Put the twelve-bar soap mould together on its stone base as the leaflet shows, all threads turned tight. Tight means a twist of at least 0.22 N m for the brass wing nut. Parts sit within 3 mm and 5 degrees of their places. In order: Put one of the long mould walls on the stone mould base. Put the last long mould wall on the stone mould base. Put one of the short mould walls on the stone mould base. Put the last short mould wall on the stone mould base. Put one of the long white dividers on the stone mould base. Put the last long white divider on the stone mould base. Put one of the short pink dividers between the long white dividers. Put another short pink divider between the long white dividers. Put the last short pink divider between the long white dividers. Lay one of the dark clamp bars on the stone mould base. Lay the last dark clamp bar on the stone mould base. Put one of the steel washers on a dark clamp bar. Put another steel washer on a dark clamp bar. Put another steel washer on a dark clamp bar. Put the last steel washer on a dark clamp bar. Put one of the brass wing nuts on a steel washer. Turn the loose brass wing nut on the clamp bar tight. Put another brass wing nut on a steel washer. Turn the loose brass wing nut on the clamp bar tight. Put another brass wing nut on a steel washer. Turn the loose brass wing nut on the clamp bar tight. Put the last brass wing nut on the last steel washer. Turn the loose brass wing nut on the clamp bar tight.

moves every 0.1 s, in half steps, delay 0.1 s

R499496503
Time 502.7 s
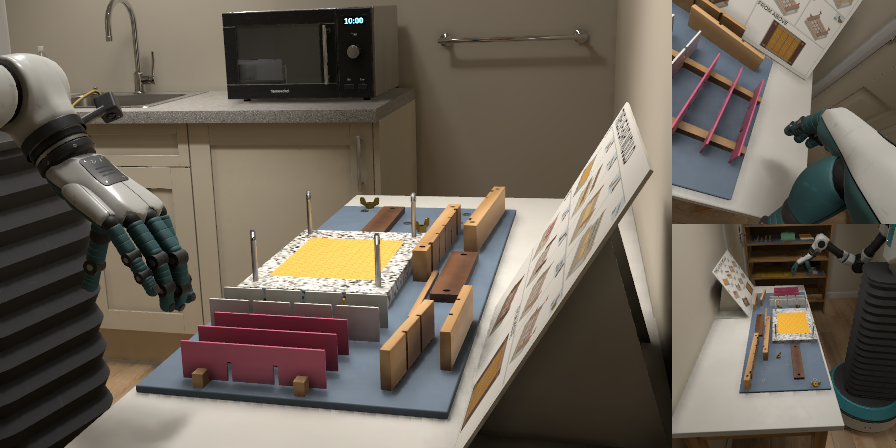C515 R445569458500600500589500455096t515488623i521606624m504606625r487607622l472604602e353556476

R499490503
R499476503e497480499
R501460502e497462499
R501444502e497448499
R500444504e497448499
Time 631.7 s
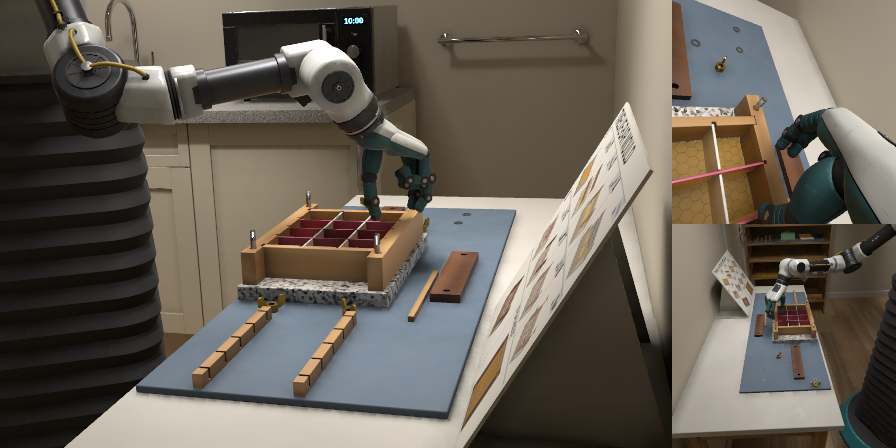C515 R518574557503600501585497552056t515511624i524582625m506582625r490540566l478539559e417527543

R530498484498538501500
R531496486498538501500
R531496486499540503500
R531496486499540503500
R531498486501538502500
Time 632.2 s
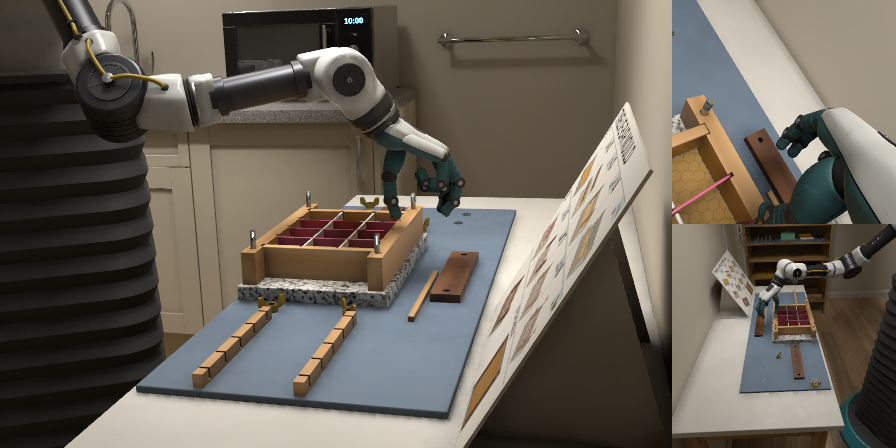C515 R527574552501600500598499518056t515511624i524582625m506582625r490540566l478539559e423531552

R530498484500538500500
R530496484498538501500
R530496484498538501500
R530502484500538500500
R527516485500536500500
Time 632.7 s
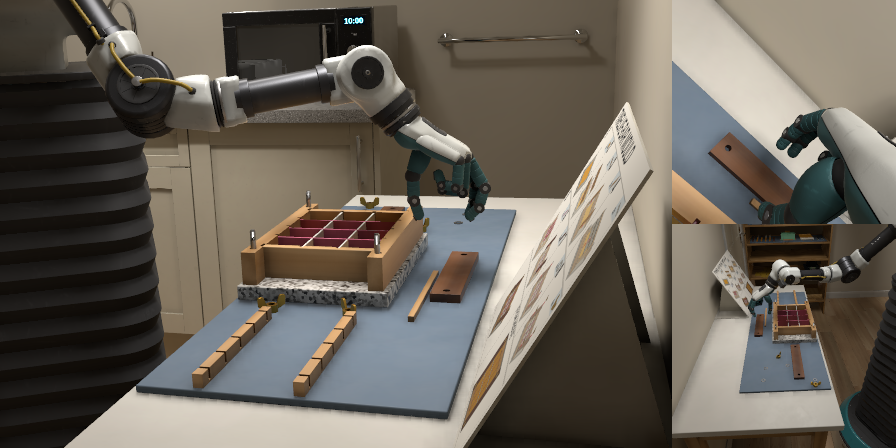C515 R535575548500600500599500485056t515511624i524582625m506582625r490540566l478539559e431531561

R521532492500526500500
R509544496500514500500
R500540500
hold
R496502501
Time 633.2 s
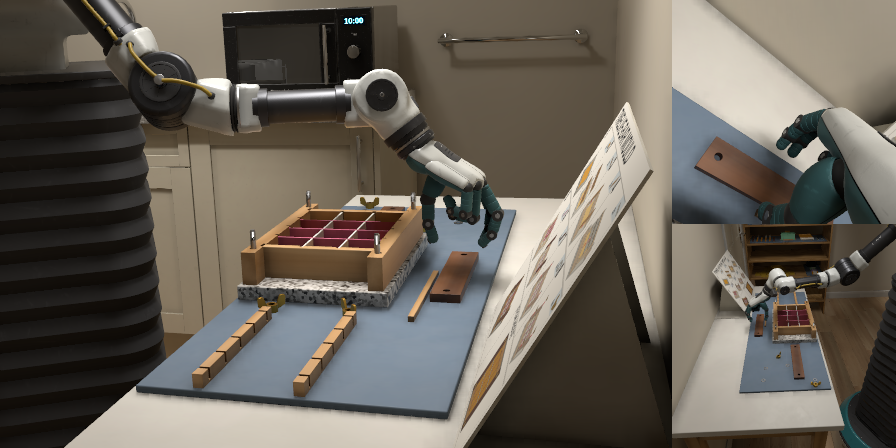C515 R538584547500600500596500473056t515511624i524582625m506582625r490540566l478539559e436530567

R496496501
hold
R497500503t500504500i500496500m500496500
R499518503t500508500r500500499
R498536501498500501500t500503500r499500500
R496542501t501510499i500495500m500495499r500500499l501500499
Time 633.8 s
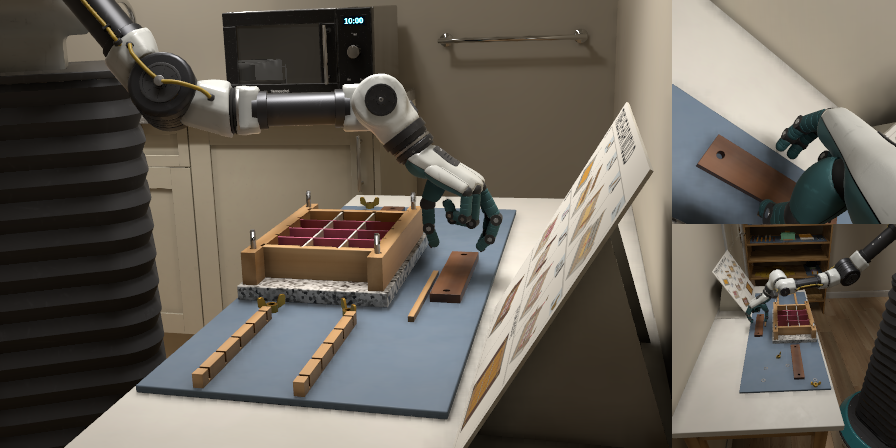C515 R538587547500600500596500473048t515516624i524579625m506579625r490540566l478539559e437530569

R496536501t500504500i500495500m500495500r500500501l501500500
R496524501t500503500i500495500m500495500r500500501
Rt500502500i500495500m500496500l500500501
R498498501t500498500i500495500m500495500
Rt499500500i499500500m500499500r500500499
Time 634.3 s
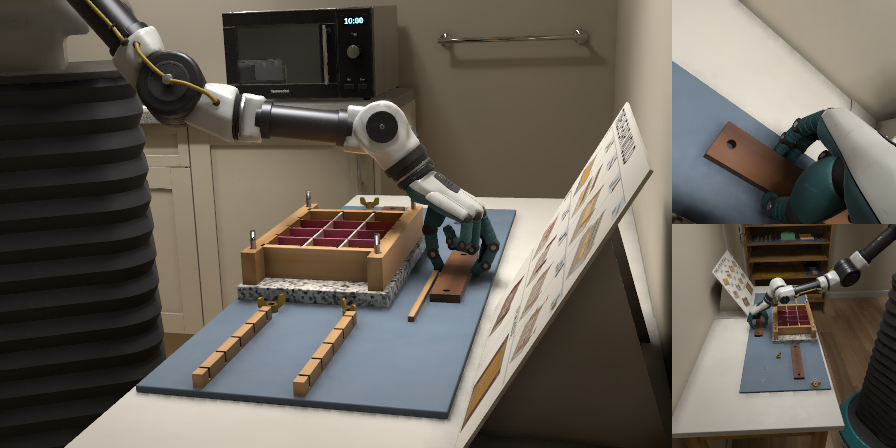C515 R538594547500600500596500473038t515520624i524573625m506573625r490540567l479539560e438530571

Rt501512498i499497499m500496499r500500498l500500499
Rt502524494i499492498m500492497r500500497l500500497
Rt503529492i499487497m500488496r500500497l501500497
Rr500500497
Rt502527492i499485497m499486495r500500497l501501498
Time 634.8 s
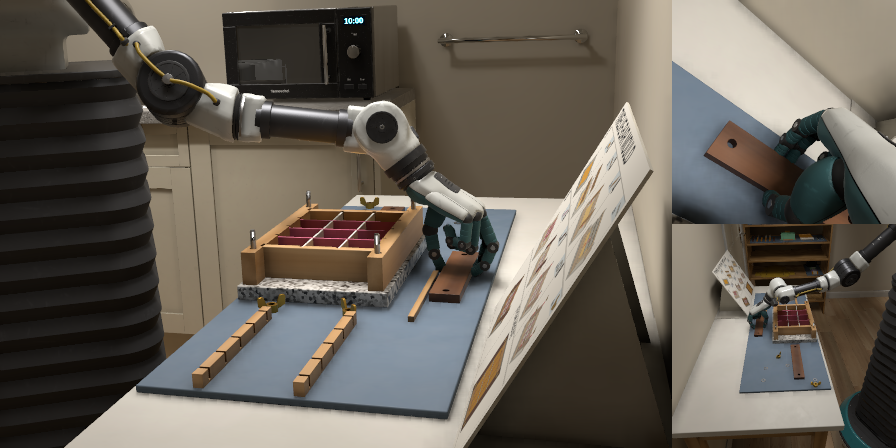C515 R538594546500600500596500473034t515523624i523572625m507572625r490540563l479539557e438530571

R496486501r500500497l500500498
R496468501r500500497l500500498
R498446501r500500497l500500498
R496426501
R497412503r500501498l500501498
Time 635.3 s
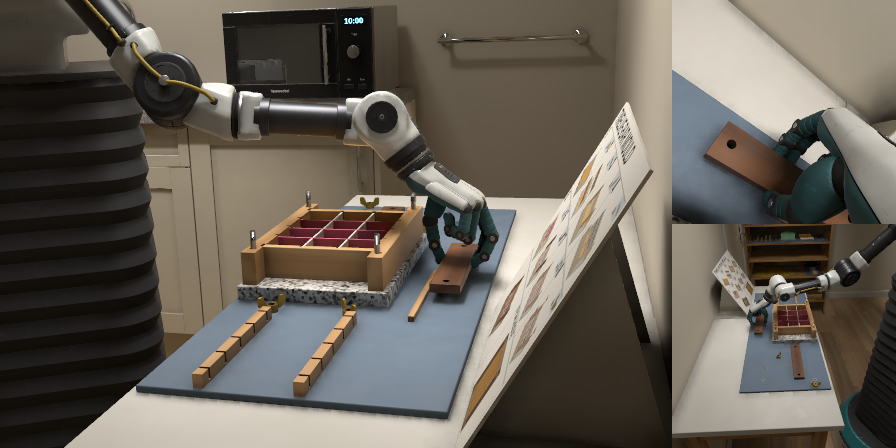C515 R538587546500600500596500473034t515522624i524571625m506572625r490540559l479540554e436530568

R498406501
R499416503
R498430501r500501499l500501499
R499452503
R496474501
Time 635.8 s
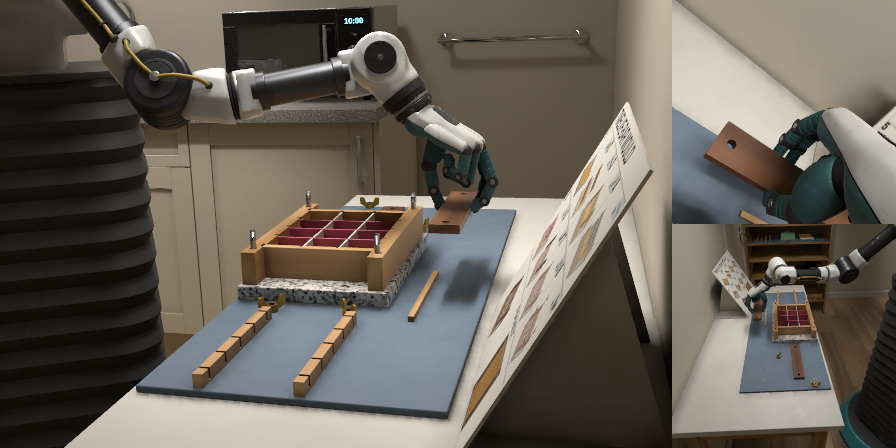C515 R538568547500600499596500473034t515522624i524571625m506572625r490541557l478541552e435529563

Rr499501499
hold
hold
B500501500
B501509500
B502523501
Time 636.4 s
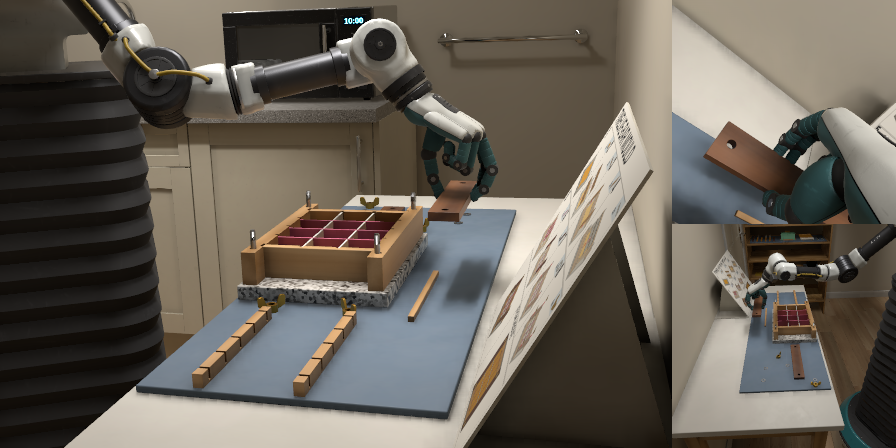C515 R538567547499600500596500473034t515522624i524571625m506572625r490542556l478542551e435528564

B503538501
B503548501
B504552502
R498496501 B504551502
B503542501
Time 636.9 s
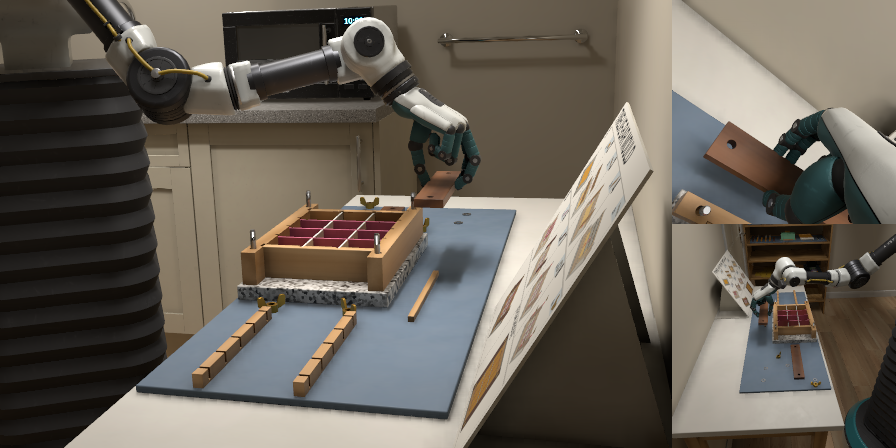C515 R534566572500600499596500473034t515522624i524571625m506572625r490542556l478542551e431529590

B502527500
B501510500
hold
hold
hold
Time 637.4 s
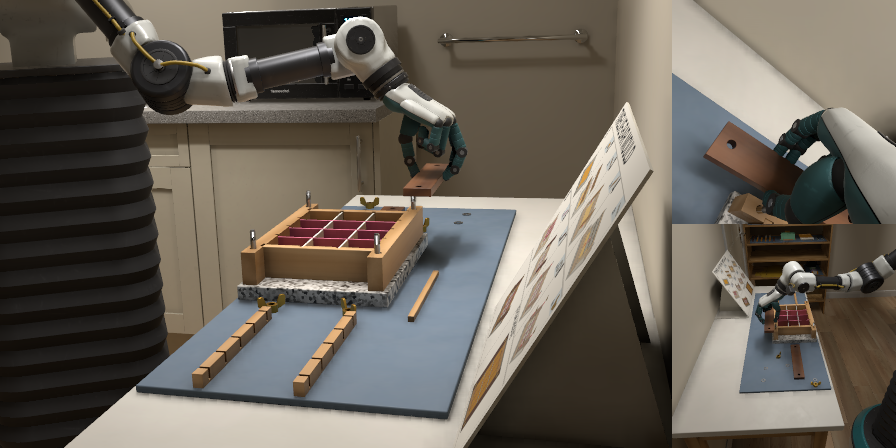C515 R533567580499600500596500473034t515522624i524571625m506572625r490542556l478542551e430528596

hold
hold
hold
hold
hold
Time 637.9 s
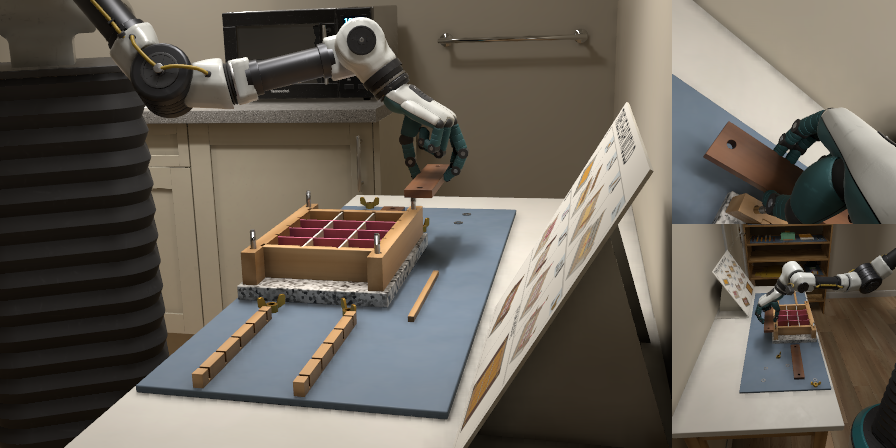C515 R533567581500600499596500473034t515522624i524571625m506572625r490542556l478542551e430528596

hold
hold
R487494490500510500500
R477494475500522500500
R470494460500534500500
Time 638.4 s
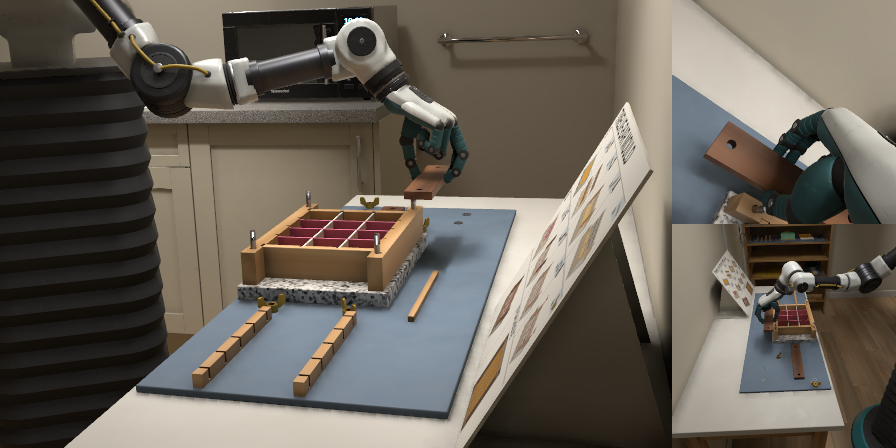C515 R533567579499600500596501471034t515522624i524571625m506572625r490542556l478542551e430529596

R467494453499538498500
R463496450500540500500
R463494450498540501500
R463494450498542501500
R463494450498542501500
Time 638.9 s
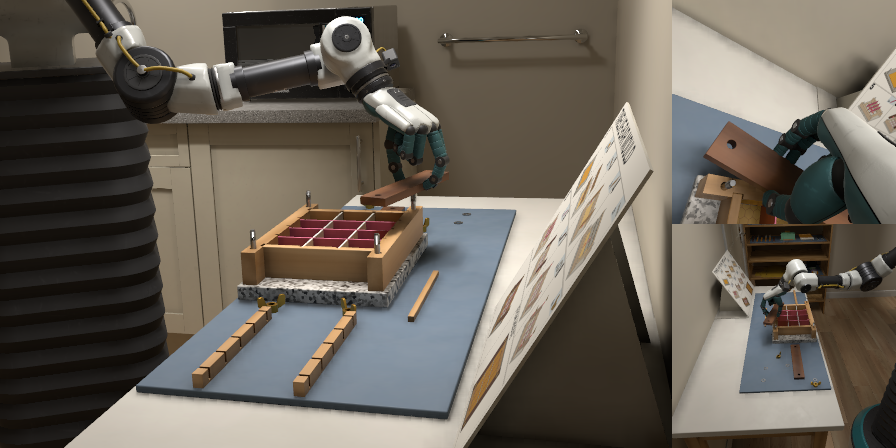C515 R524566566499600500580500440034t515522624i524571625m506572625r490542556l478542551e424529589

R463494450500540500500
R464494452500540500500
R463494450500540500500
R463496450498540501500
R463494450498540501500
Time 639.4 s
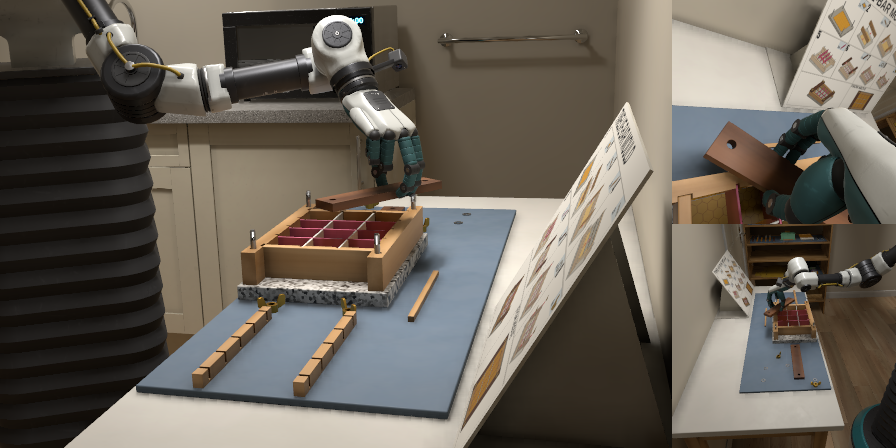C515 R515566554500600500554500416034t515522624i524571625m506572625r490542556l478542551e421528584

R462496452500542500500
R463494450500542500500
R463494450500540500500
R463494450498540501500
R463494450498542501500
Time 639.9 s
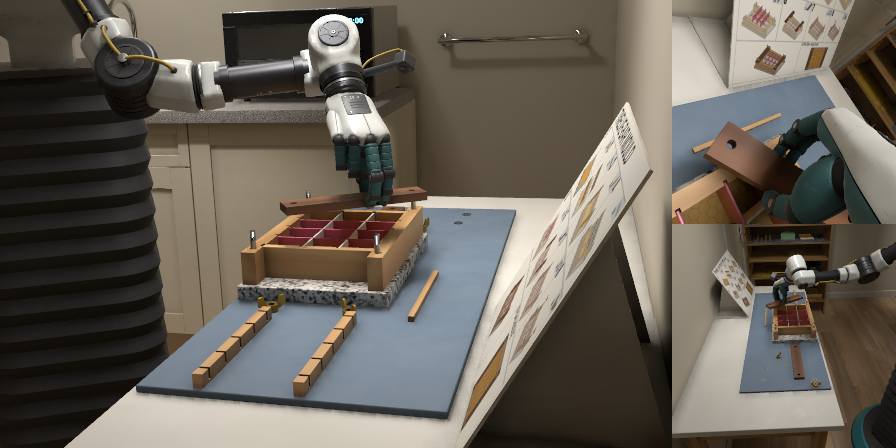C515 R506566541500600500521500402034t515522624i524571625m506572625r490542556l478542551e421525579

R464494452498542501500
R464494452500540500500
R463494450500540500500
R465496454500538500500
R470506462500532500500
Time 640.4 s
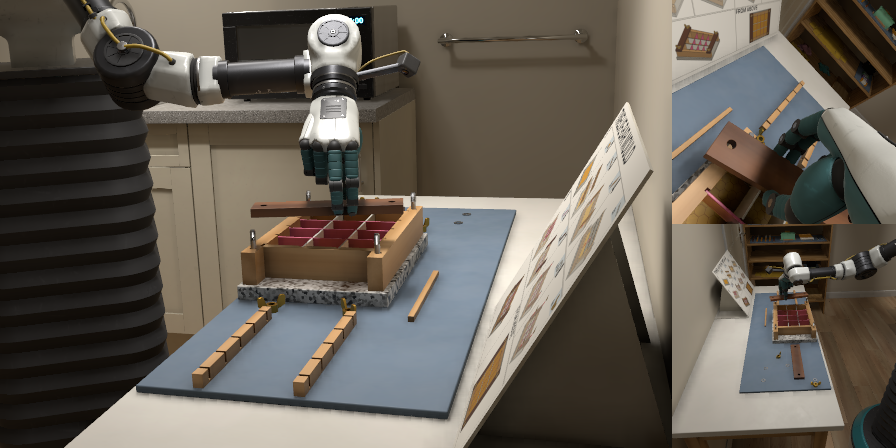C515 R498566528500600500486500401034t515522624i524571625m506572625r490542556l478542551e423521577

R480516476498522501500
R489512489
R496504500500504500500
hold
R496494501
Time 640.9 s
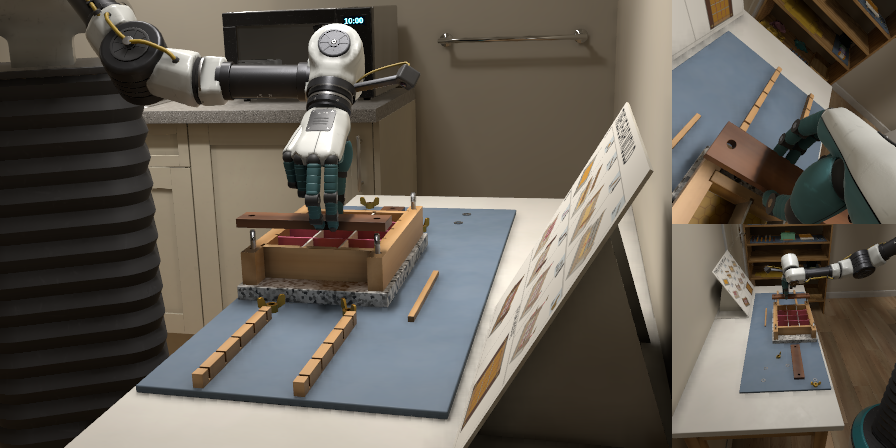C515 R495569523500600500472500404034t515522624i524571625m506572625r490542556l478542551e425520578

hold
hold
R497500503499500503500
R498502505
R498504505
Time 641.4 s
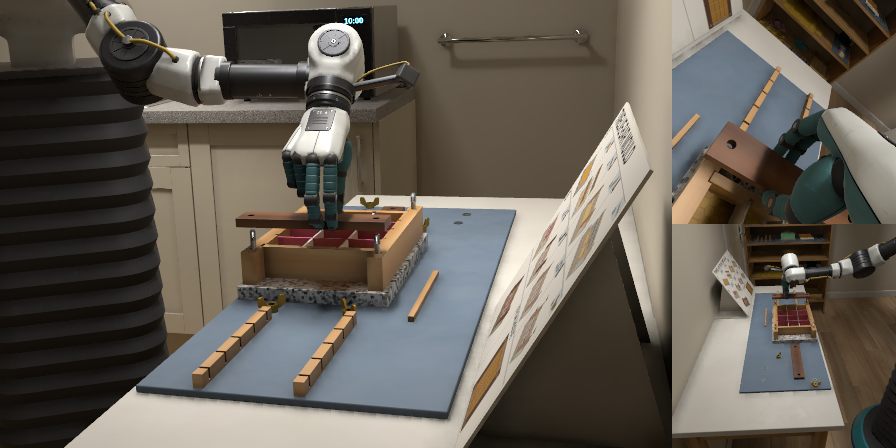C515 R494569523499600500472499404034t515522624i524571625m506572625r490542556l478542551e425520578

R497504503
R496504501
R496504501
R497506503
R497508503
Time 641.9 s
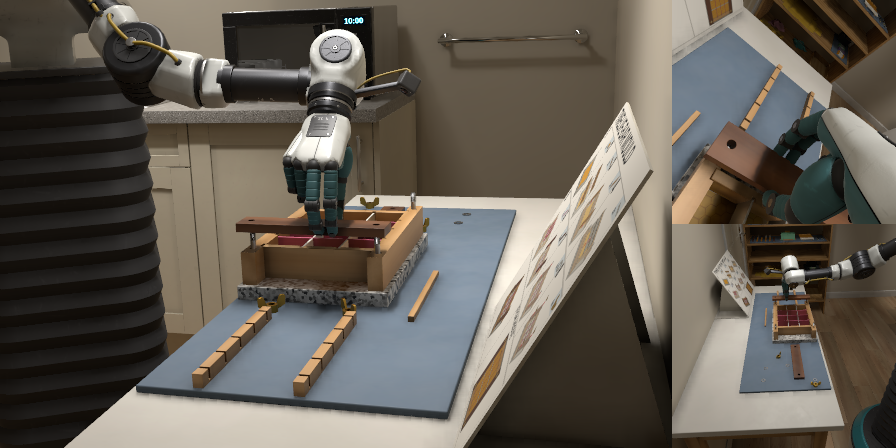C515 R494571523498600499472499404034t515522624i524571625m506572625r490542556l478542551e426521579

R497506503
hold
R498496501
hold
hold
R497506503
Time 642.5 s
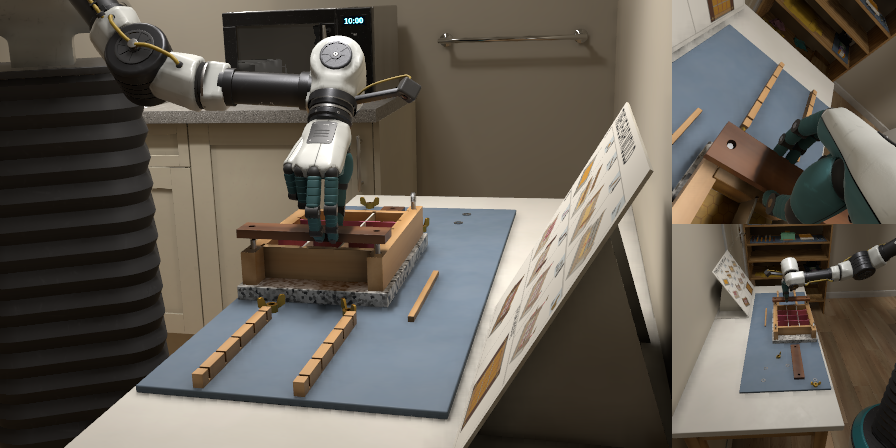C515 R494573523499600499472499404034t515522624i524571625m506572625r490542556l478542551e426521580

R497518503
R499520503
R498514501t503521494i499489497m500490497r500501500
R499506503t501507499i499496499m500496499
R496502501t500499500i500501500m500501500r500499500
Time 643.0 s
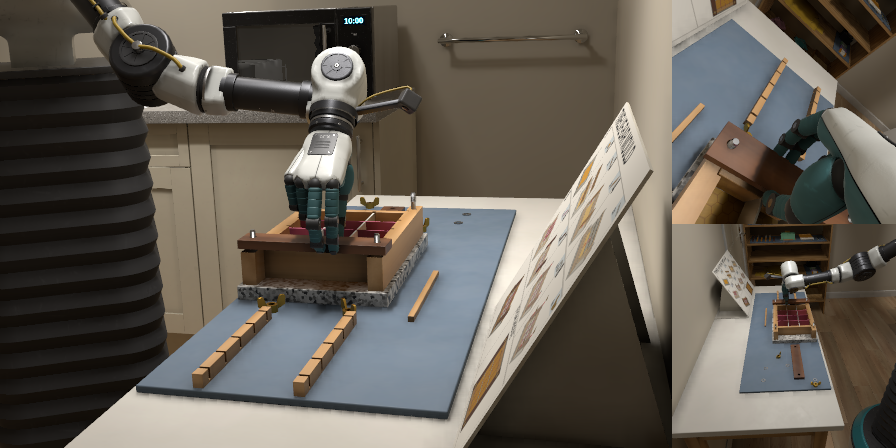C515 R494577523498600499472499404035t515522624i524571625m506572625r490542556l478542551e427521582

Rt500497500i500503500m500503500r500499500
Rt500496500i500505500m500505500
Rt500494500i500506500m500506500r500500503l500499501
Rt500496500i500504500m500503500r500499504l501498505
Rm500501500r500499507l500499504
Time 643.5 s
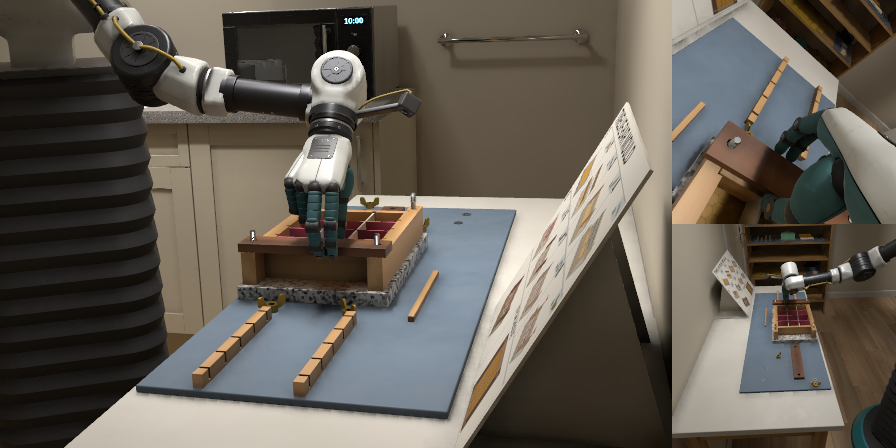C515 R494577523498600499472499404045t515517624i524577625m506577625r490541557l478541552e427521582

hold
Rr500500504l500500502
R497494503
Rr500500502
Rl500500502
hold
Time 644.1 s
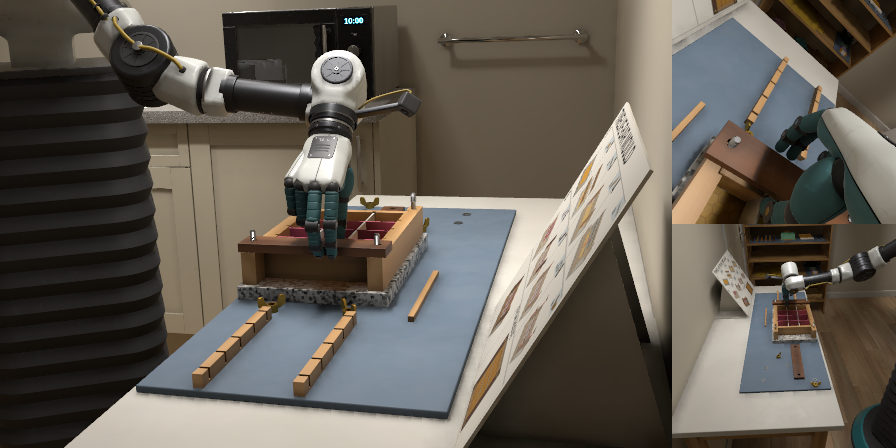C515 R494577523498600499472499404049t515515624i524579625m506578625r490540566l478540559e427522582

Rl501500501
Rl501500501
R498478505
R498448505499498498500l500499501
R500422517501492497500t500497500i500504500m500504500
R504410539502482499500
R509426563501472502500t500497500
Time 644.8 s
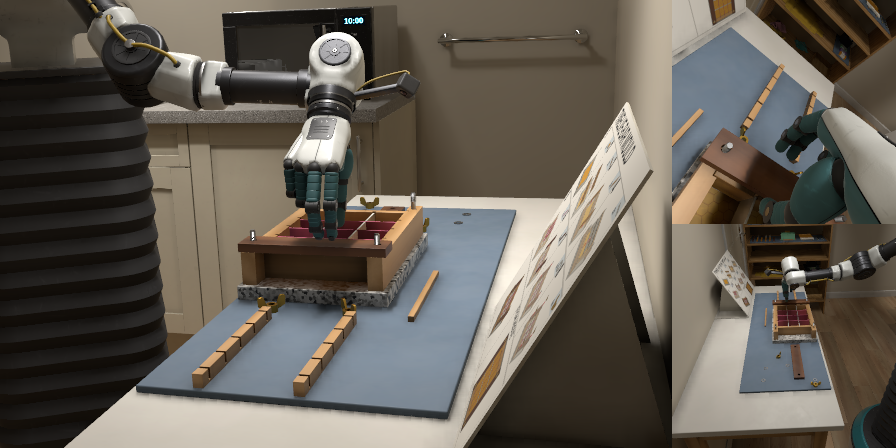C515 R495567525500600499476499403052t515513624i524581625m506580625r490540566l478539560e422520576

R514454580500464500500
R515480589500460500500
R516494590500460500500
R518498592503458501500
R518498590502458499500
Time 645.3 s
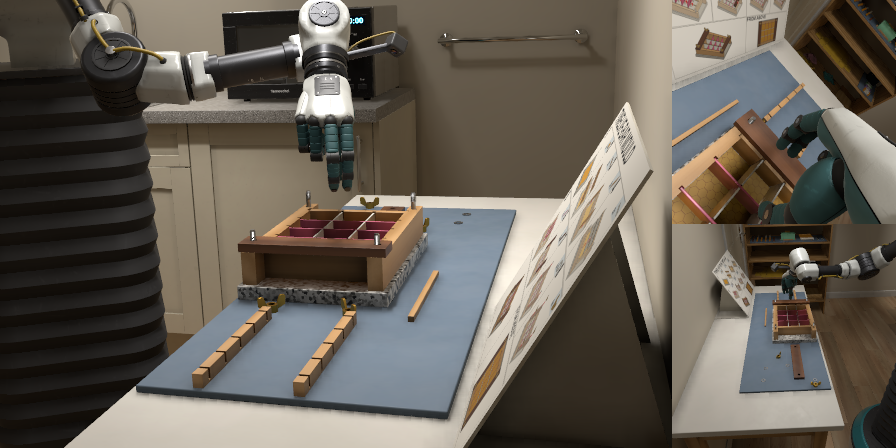C515 R499559545499600499507499400056t515511624i524582625m506582625r490540566l478539560e417526578

R517496588500460500500
R516496590500460500500
R518496590502458499500
R518498590502458499500
R517498588500460500500
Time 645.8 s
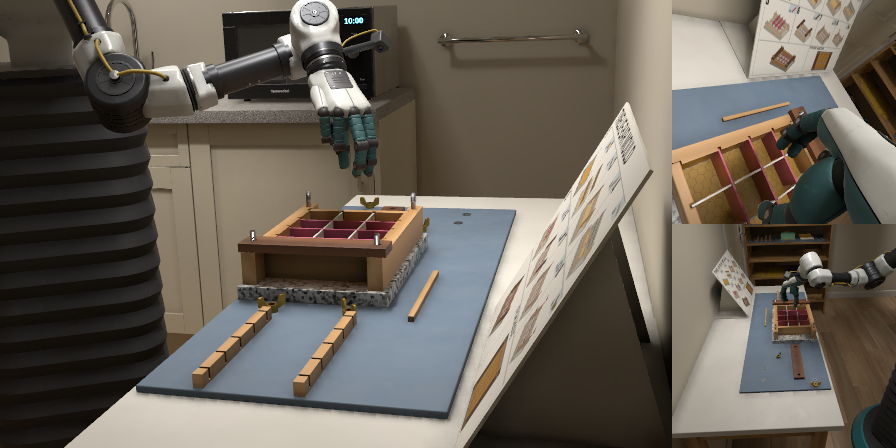C515 R503559567500600499542500409056t515511624i524582625m506582625r490540566l478539560e415534587

R518498590500460500500
R518496590500460500500
R516496590502460499500
R515496589502460499500
R517498588502458499500
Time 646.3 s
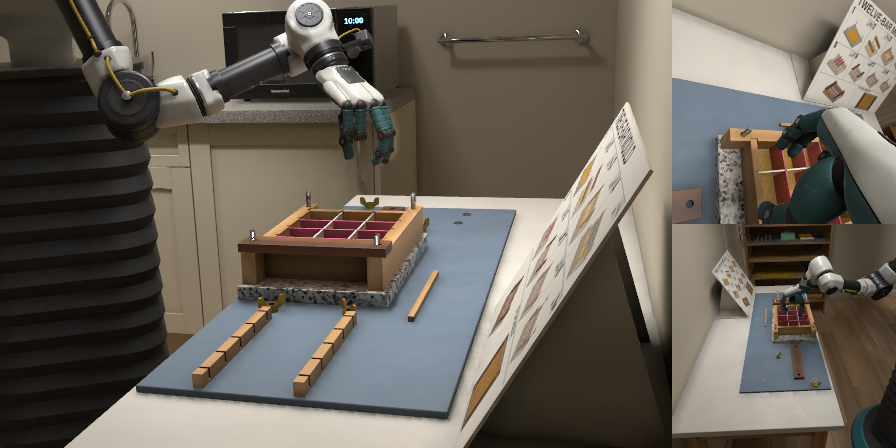C515 R508559589500600500570500429056t515511624i524582625m506582625r490540566l478539560e416540601

R517498588500458500500
R517498588500460500500
R515502589500460500500
R516510586502460499500
R514528574502466499500
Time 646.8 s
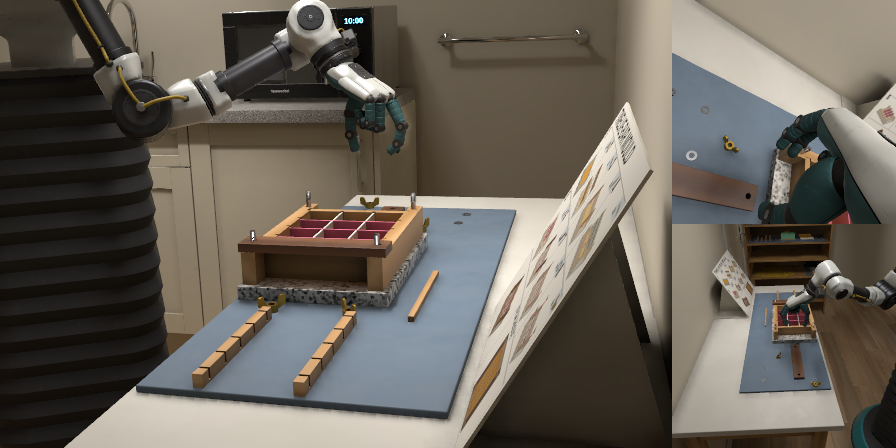C515 R513560611499600499591500458056t515511624i524582625m506582625r490540566l478539560e417543616

R509552557502476499500
R503570535500484500500
R499576515
R498572505
R498566501
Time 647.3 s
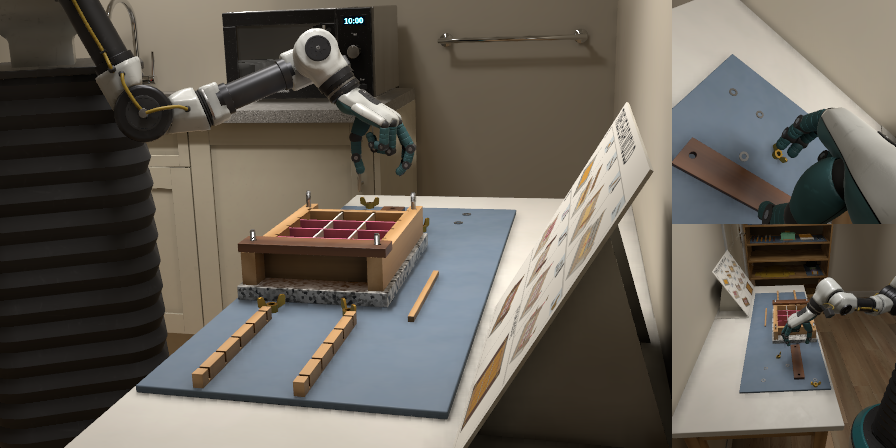C515 R515573621499600500596501474056t515511624i524583625m506582625r490540566l478539560e414544622

R498548501
R498522501
hold
hold
hold
hold
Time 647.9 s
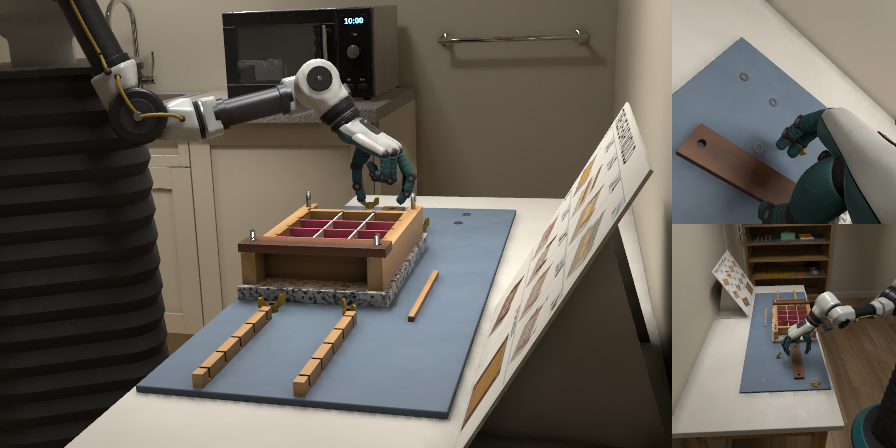C515 R515584621500600500596500473056t515511624i524583625m506582625r490540566l478539560e412545622

hold
R500498500
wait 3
R498516501t500504500i500496500m500496500
R500538500t500506500i500497500m500498500l501500499
R498548501t500503500i500497500m500497500l501500500
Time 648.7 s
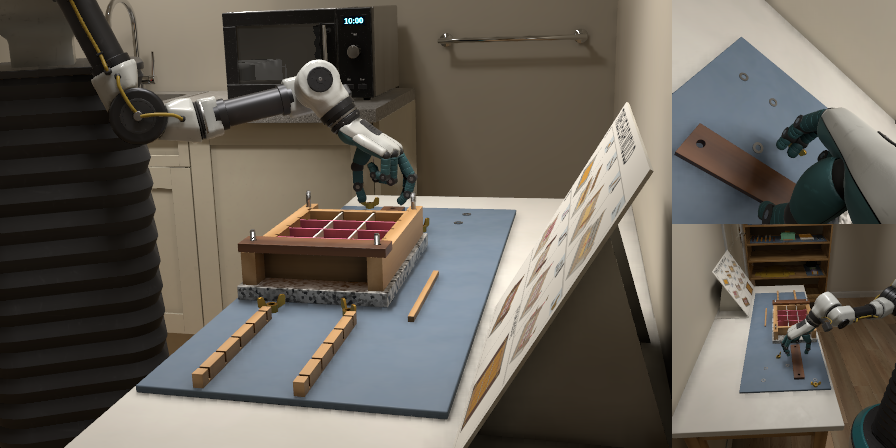C515 R515586621500600500596500473052t515513624i524580625m506580625r490540566l478539560e412545622

R498540501t500505500i500498500m500498500r500500499
R498524501i500495500m500495500r500499500
R498510501t500504500i500495500m500495500r500499500
Rt500503500i500495500m500495500r500500501
Rt500503500i500495500m500495500r500501500
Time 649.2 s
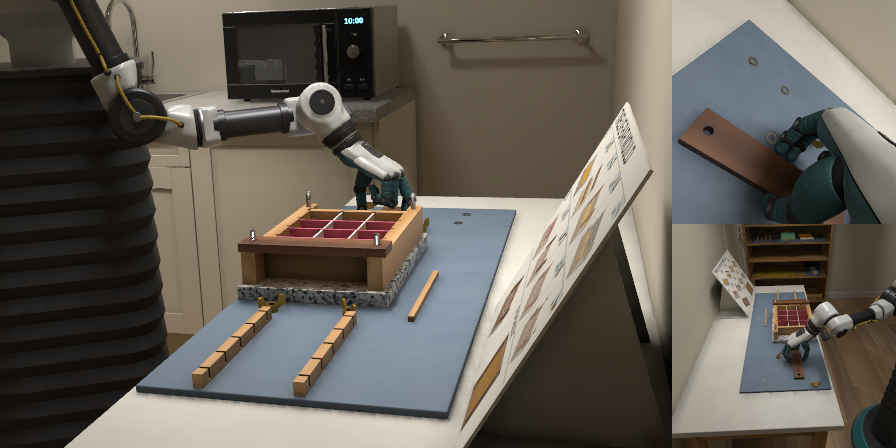C515 R515594620500600500596500473040t515519624i524575625m506574625r490540566l479539560e412545623

Rt500504500i500495500m500495500
Rt500502500i500499500m500499500
Rt500509498i499497499m500497498r500500498l500500498
Rt501516497i499494499m500494498r500500497l500500497
Rt501517496i499492498m500492497r500500497
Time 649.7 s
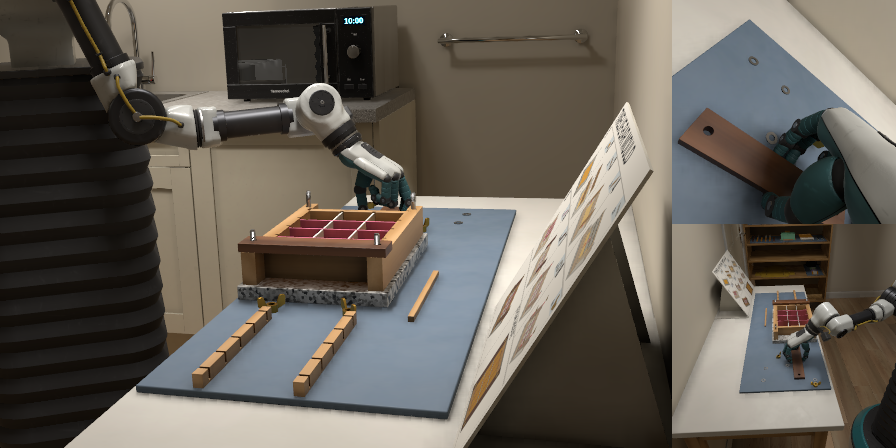C515 R515594620500600500596500473036t515521624i524572625m506572625r490540564l479539558e412545623

R498486501t501517496i499491498m500491497r500500497l501501497
R498470501r500500497
R498448501m499491498r500500497l501501498
R499430503r500500497l500500498
R499418503
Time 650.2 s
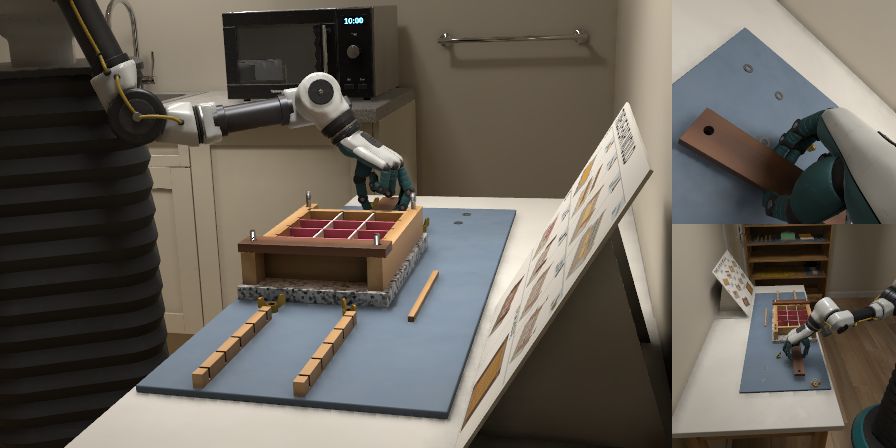C515 R515585620500600500596500473035t515522624i523572625m506572625r490540560l479540554e412545622

R499414503r500501497l500500498
R498420501
R498434501
R498456501r499501499l500501499
R499478503
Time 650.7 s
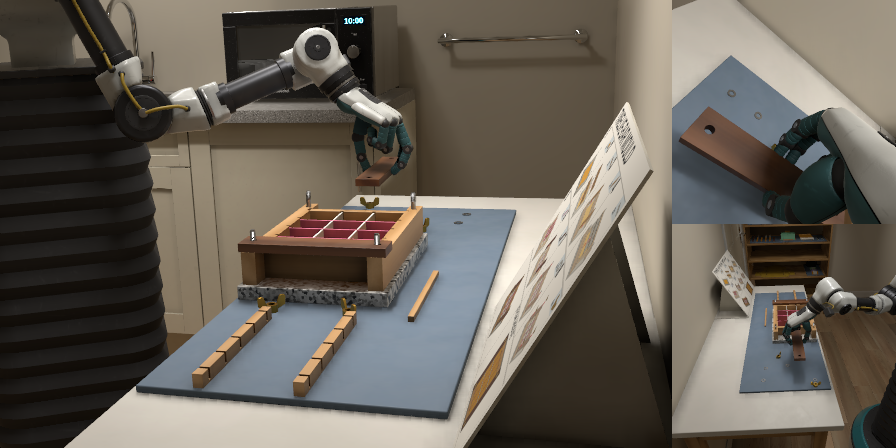C515 R515569620500600500596500473035t515522624i523572625m506572625r490541557l479540552e415544621

hold
Rr500501499l500501499
hold
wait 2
R495494493499488498500
R493494483499476498500
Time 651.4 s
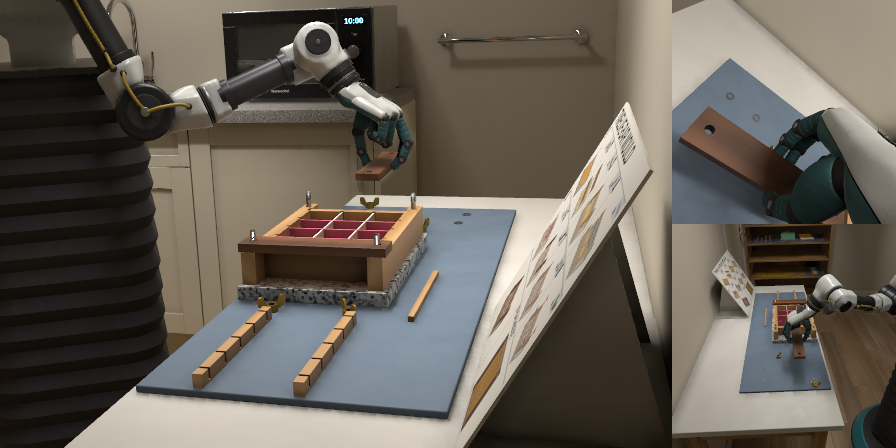C515 R515568620500600500597500476035t515522624i523572625m506572625r490542556l478542551e415544620

R490494474500468500500
R488494470500462500500
R488492468500460500500
R488494470500460500500
R488494470502460499500
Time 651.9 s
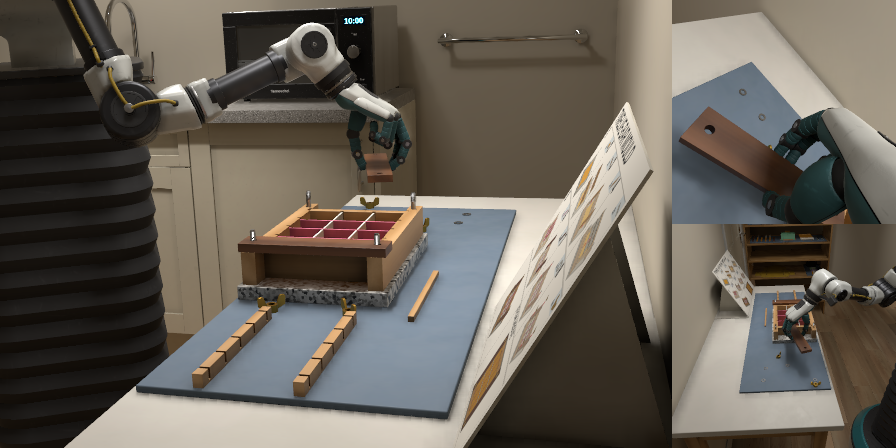C515 R513568613500600499600500507035t515522624i523572625m506572625r490542556l478542551e413542603

R488494470502460499500
R490492469500458500500
R490492469500458500500
R490494469500460500500
R488494470500460500500
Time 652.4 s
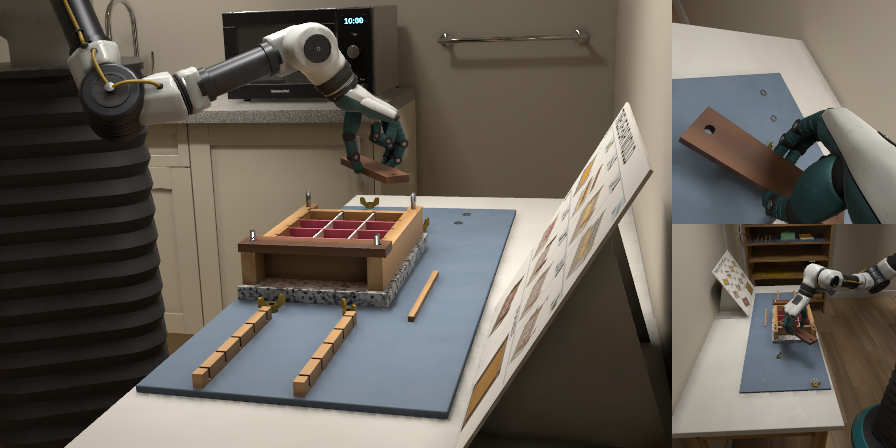C515 R511567605500600500592500539035t515522624i523572625m506572625r490542556l478542551e412535588

R488494470502460499500
R488494470502460499500
R490494469500460500500
R490492469500460500500
R488492470500460500500
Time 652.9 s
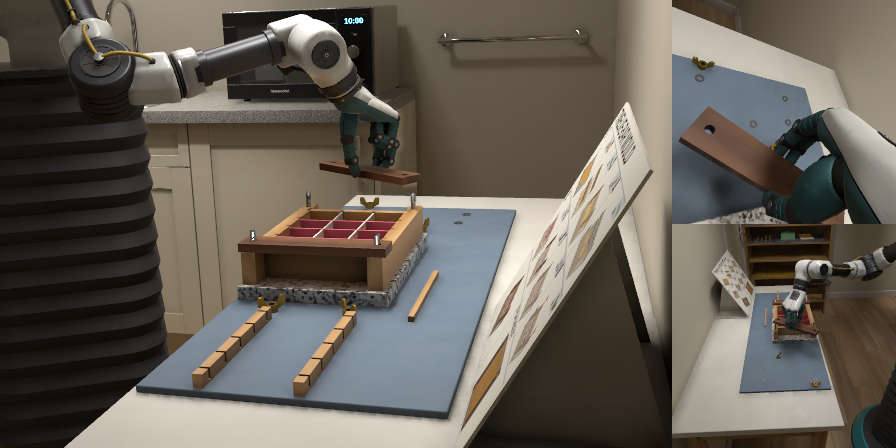C515 R508567597500600500571500570035t515522624i523572625m506572625r490542556l478542551e413524573

R488492470500458500500
R489494472500458500500
R491494471500460500500
R490494469500460500500
R489496472500460500500
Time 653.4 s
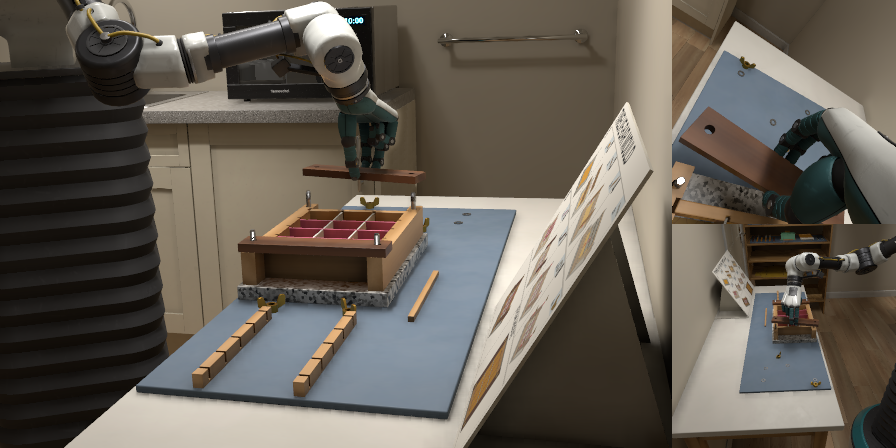C515 R506566589501600500542500591035t515522624i523572625m506572625r490542556l478542551e419518571

R491506478500468500500
R492516486500478500500
R495512493500490500500
hold
hold
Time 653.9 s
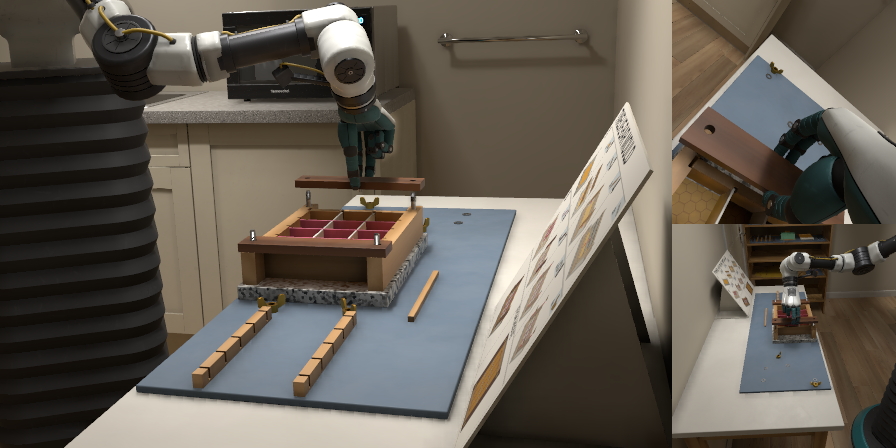C515 R505568585501600501526499596035t515522624i523572625m506572625r490542556l478542551e423518574

R497496503
hold
R497498503
R498502501
R498504501
R499504503
R497504503
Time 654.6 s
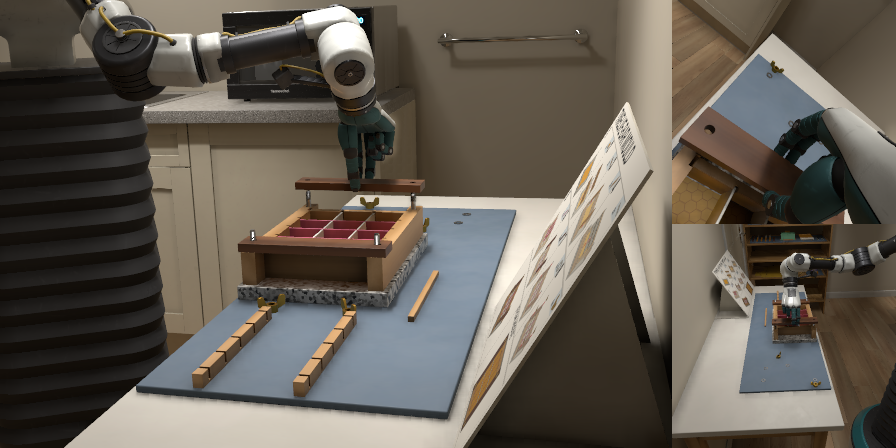C515 R505570585501600501526499596035t515522624i523572625m506572625r490542556l478542551e423518575

R497504503
R496506501
R498508501
R498506501
hold
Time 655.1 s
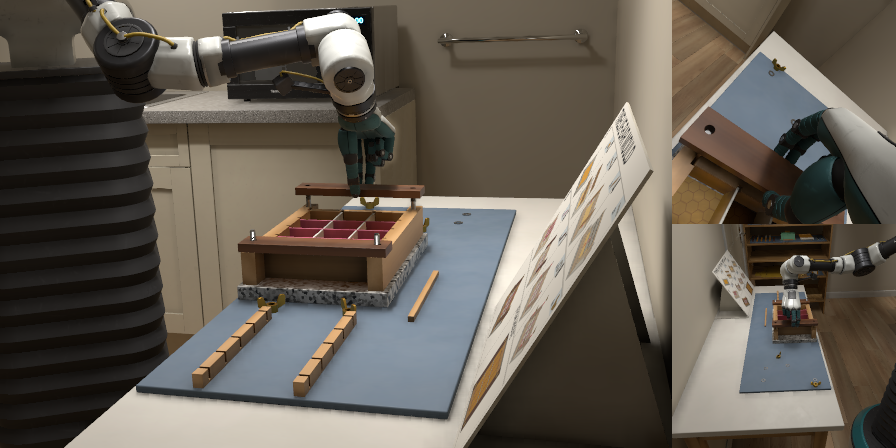C515 R505572585501600501526499596035t515522624i523572625m506572625r490542556l478542551e424519576

hold
hold
R496508501
R496520501
R499522503
R499514503t500513498i500493499m500493498
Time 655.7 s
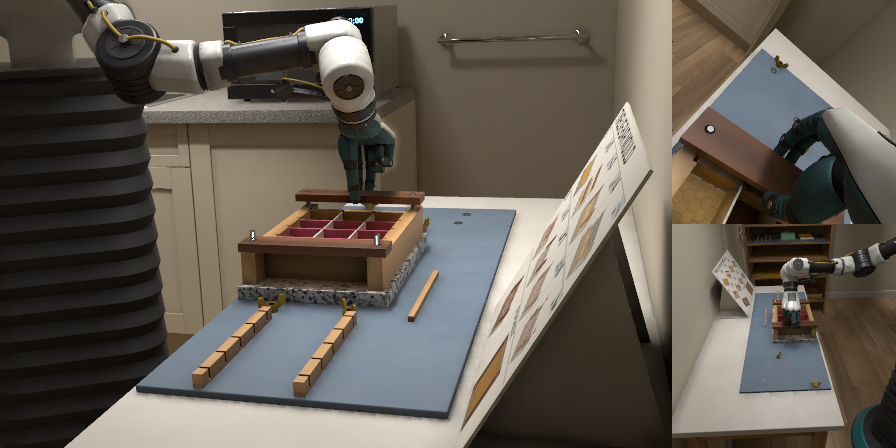C515 R505575585501600501527499596035t515522624i523572625m506572625r490542556l478542551e424520577

R499506503t500504500i500498500m500498500
R498502501t500499500i500501500m500501500
Rt500497500i500503500m500503500
Rt500496500i500505500m500505500
Rt500495500i500505500m500506500r500500503l500498504
